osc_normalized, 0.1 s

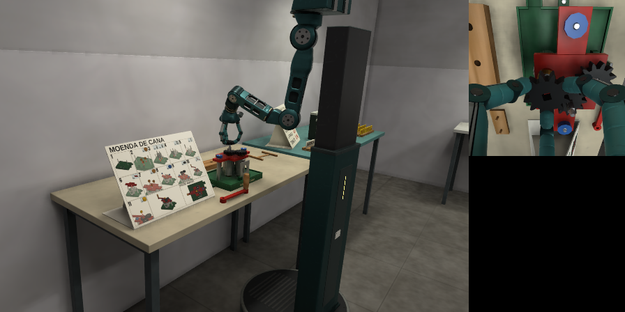R 396 87 187, 0 0 -100, -90 43 0, 42, tips 0 -29 151, 26 15 151, -26 15 151. Base. Camera -721 1325 576, 63 -73 -27, -75 -66 4

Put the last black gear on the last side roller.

[0.002, 0.003, -0.049, 0.000, 0.000, 0.000, 0.63, 0.000, 0.000, 0.000, 0.000, 0.000, 0.000, 0.000, 0.000, 0.000, 0.000, 0.000, 0.000]
